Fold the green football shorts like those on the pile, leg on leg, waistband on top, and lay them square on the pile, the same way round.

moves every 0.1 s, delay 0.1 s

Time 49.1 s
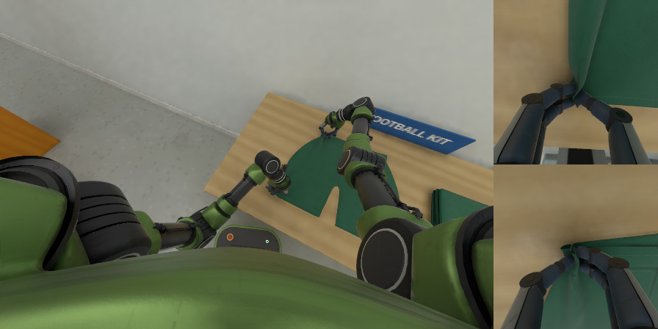C563 R611689393500600500588500453001t500490645i512508646m488508646e590619308 L535689310500600500588500453000t500508643i512492645m488493645e458655261

R501485497 L503477497
R502483497 L504474497
R503483497 L505473496
R504483497 L507472496
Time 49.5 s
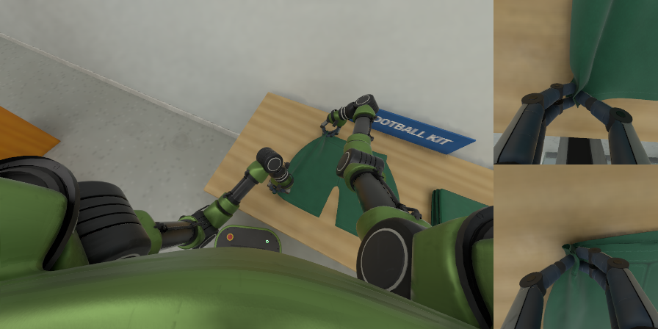C563 R612685392500600500588500453001t500490645i512508646m488508646e590620306 L536681309500600500588500453000t500508643i512492645m488493645e460655263

R505483496 L508473495
R506483495 L510473495
R507483494 L511474494
R508483494 L512475493t500474484
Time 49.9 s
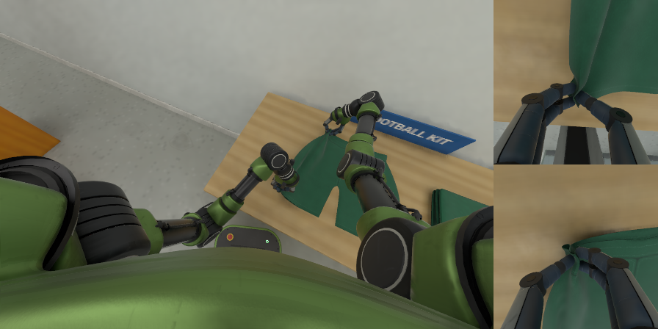C563 R614681391500600500588500453001t500491645i512508646m488508646e590621306 L539674308500600500588500453000t500508643i512492645m488493645e463654265

R509485494 L512478493
R508486494 L512480493
R507489495 L511484493
R506491495 L509487494
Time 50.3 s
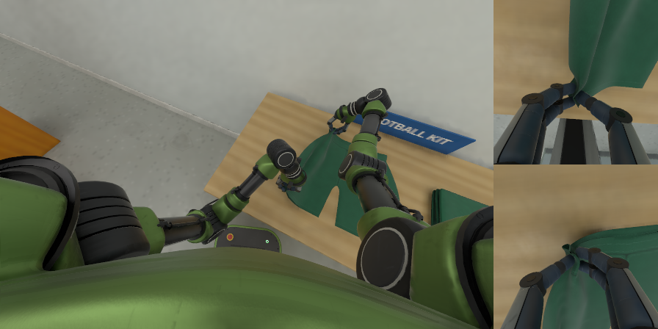C563 R617676390500600500588500453001t500491645i512508646m488508646e591621305 L543667306500600500588500453000t500508643i512493645m488493645e468653267

R504493496 L506491495
L504494497
R501496498
L500498499
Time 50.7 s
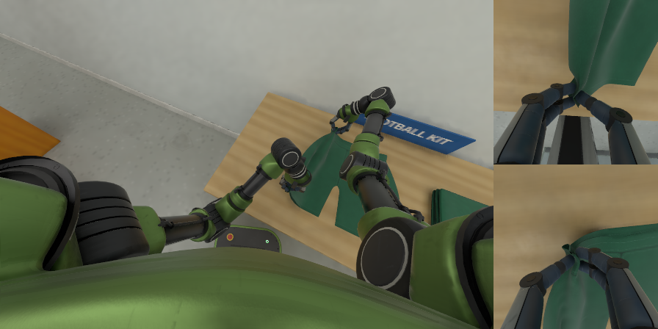C563 R618674389500600500588500453001t500491645i512508646m488508646e592621304 L546664305500600500588500453000t500508643i512493645m488493645e470652268

hold
hold
R499499499
hold
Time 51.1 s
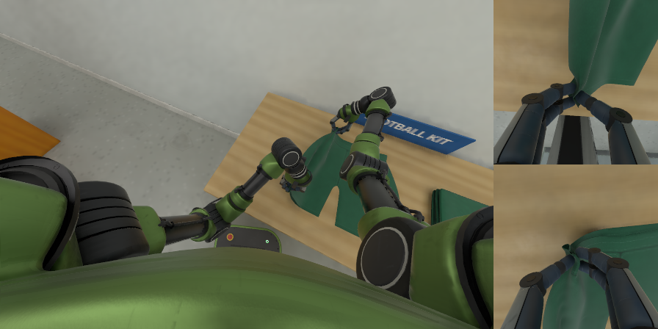C563 R619673390500600500588500453001t500491645i512508646m488508646e593619306 L546662307500600500588500453000t500508643i512493645m488493645e471650270

hold
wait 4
B497496502
B494490506
B489483510
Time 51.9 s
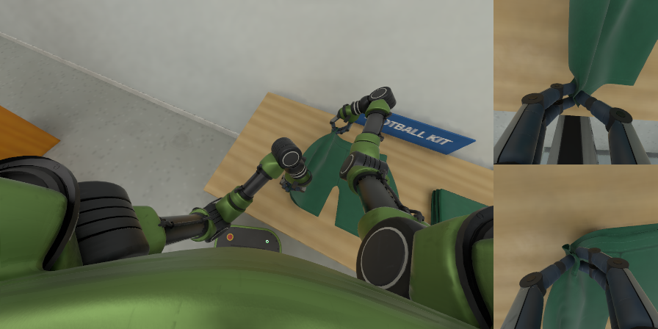C563 R619673390500600500588500453000t500491645i512508646m488508646e593619306 L547662306500600499588500453000t500508643i512493645m488493645e472650270

B485477513
B481470516
B479464519
B475459522
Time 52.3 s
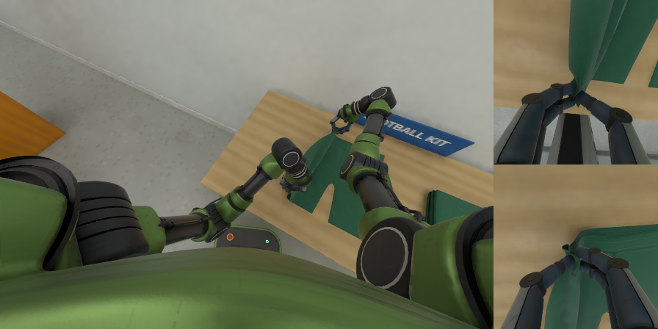C563 R618672389500600500589500454000t500491645i512508646m488508646e591619305 L546662304500600500589500454000t500508643i512493645m488494645e470650268

B472455525
B470450528
B468446529
Rt500530481 B465443531
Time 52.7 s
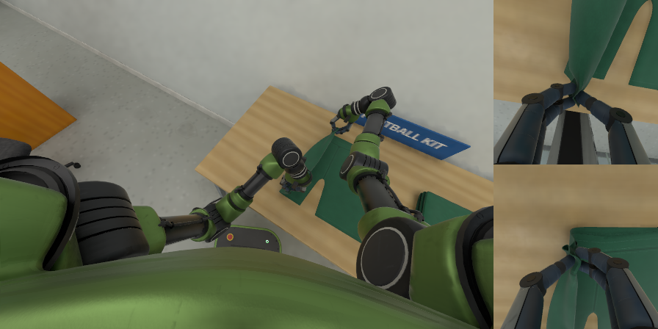C563 R616674386500600500589500454000t500491645i512508646m488508646e590621302 L544664302500600500589500454000t500508643i512493645m488494645e468652267

B464440533
B463438534
B462437534
B462436534
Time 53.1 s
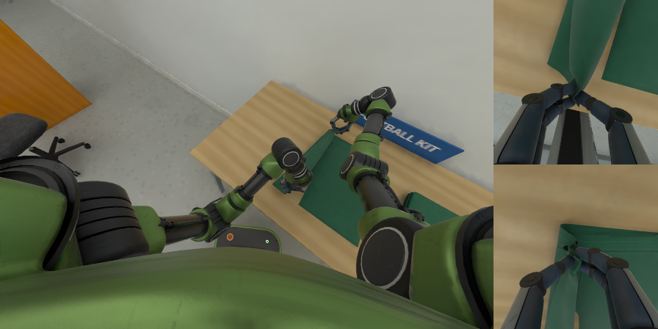C563 R618672391500600500589500455000t500491645i512508646m488508646e593618306 L547662306500600500589500455000t500507643i512493645m488494645e472649268

B462436535
B463437534
B463439533
B465442532
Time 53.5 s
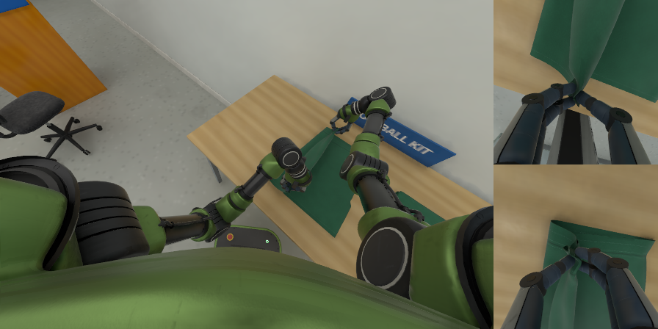C563 R620673387500600500589500455000t500491645i512507646m488508646e596620302 L549663302500600500589500455000t500507643i512493645m488494645e474651264

B466445531
B469448528
B471452526
B474457524
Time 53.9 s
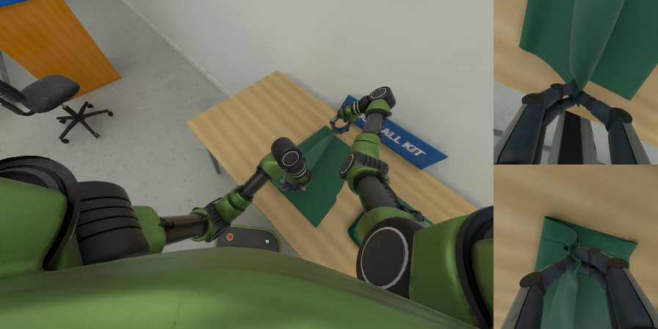C563 R621672390500600500588500453000t500491645i512507646m488508646e593619307 L548662306500600500589500453000t500507643i512493645m488494645e471650272

B477462521
B480468518
B483474514
B487480511
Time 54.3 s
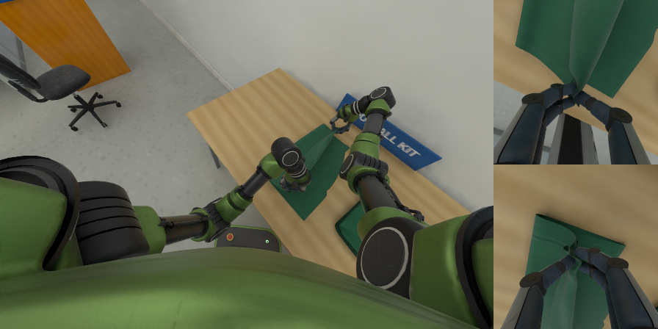C563 R619676391500600500588500453000t500491645i512507646m488508646e592622307 L546666307500600500589500453000t500507643i512493645m488494645e470654271

B492486507
B496493504
hold
hold
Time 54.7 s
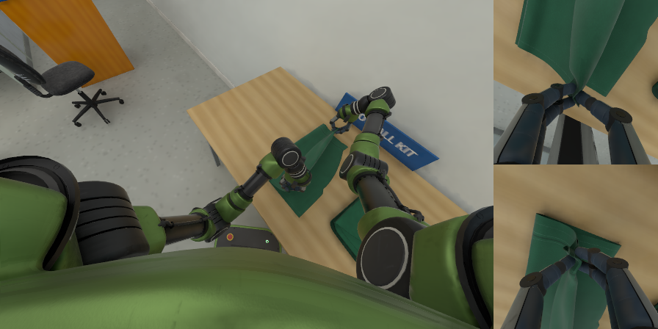C564 R616674385500600500587500451000t500491645i512507646m488508646e588621301 L542664303500600500587500452000t500507643i512493645m488494645e466652268

hold
hold
hold
hold
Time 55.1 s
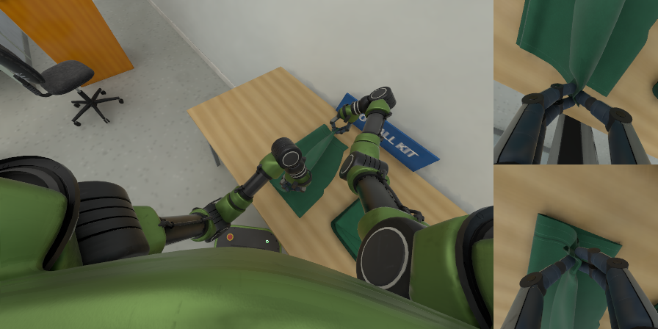C564 R617674384500600500587500451000t500491645i512507646m488508646e589621300 L543664302500600500587500452000t500507643i512493645m488494645e467652267

hold
hold
R499499499 L499500499
R500499498500501500500 L500501498500501500500
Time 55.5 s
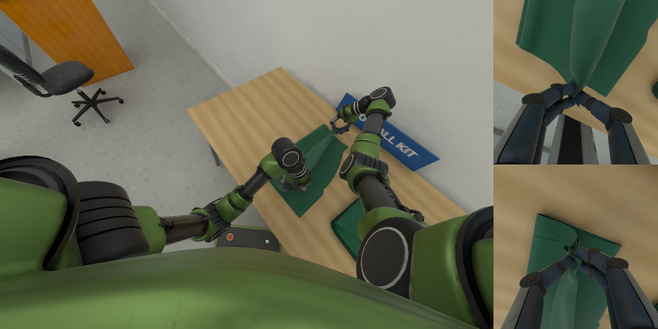C564 R617674384500600500587500451000t500491645i512507646m488508646e589621301 L542664302500600500587500452000t500507643i512493645m488494645e466652267

R501500497500502500500 L501503496500502500500
R502501496500503500500 L502505495500503500500
R502503495500505500500 L503507494500505500500
R503504494500506500500 L504509493500506500500
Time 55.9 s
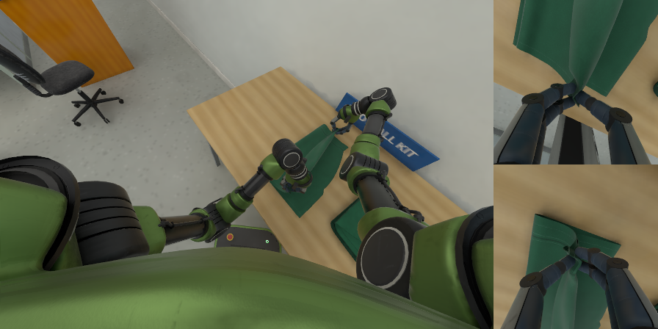C564 R617675384500600500586500449000t500491645i512507646m488508646e589621300 L543665301500600500586500450000t500507643i512493645m488494645e466652267

R504506493500508500500 L506511491500508499500
R506506493500509500500 L507514490500509499500
R506507492500510499500 L508516489500510499500
R507508492500511499500 L508517489500511500500
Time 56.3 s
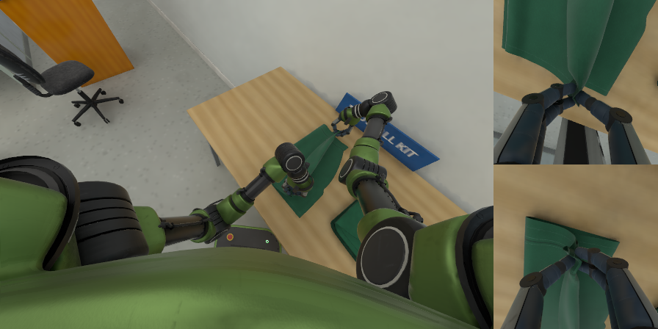C564 R619677382500600500581500441000t500491645i512507646m488508646e589624297 L545670298500600500581500441000t500507643i512492645m488494645e466652266

R506509491501511499500 L508518489500511500500
R507509492501512500500 L507519489500512500500
R507510492501511500500 L507519489500511499500
R506510492500511500500 L506519490500511499500
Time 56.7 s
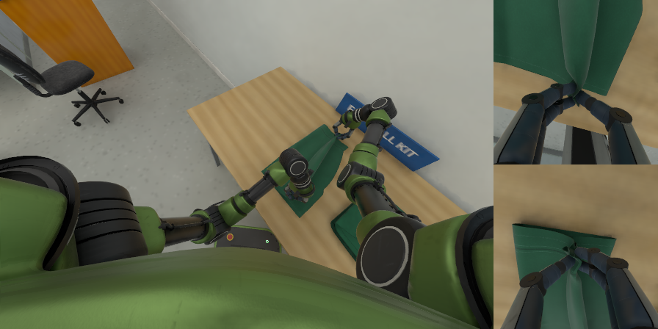C564 R622680379500600500573500431000t500491645i512507646m488508646e588628294 L548676295500600500573500431000t500507643i512492645m488494645e467652265

R506510493500511500500 L506519490500511499500
R505510493500511500500 L506519491500511500500
R505509494500510500500 L505518491500510500500
R505508495500509499500 L505516492500509500500
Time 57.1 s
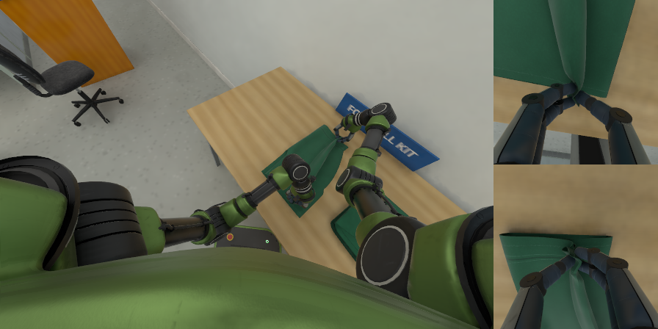C564 R623684377500600500565500424000t500491645i512507646m488508646e588630292 L550681293500600500565500424000t500507643i512492645m488494645e467652265

R504507495500508499500 L503514493500508500500
R503506496500507499500 L503512495500507500500
R503505496500506500500 L502510496500506500500
R502504497501505500500 L501508496500505500500
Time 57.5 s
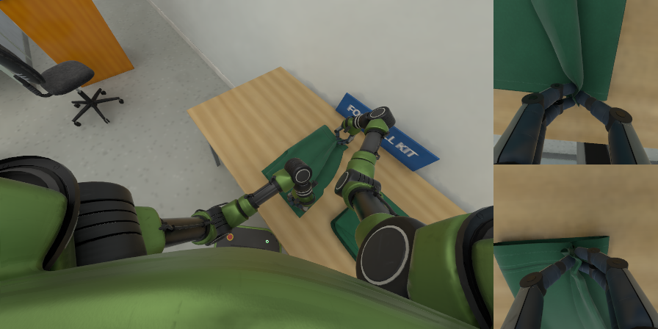C564 R625687376500600500558500419000t500491645i512507646m488508646e587632290 L552686291500600500558500418000t500507643i512492645m488494645e468652264

R501503498501504500500 L500506497
L500504497500502500500
R500500499
L499502499
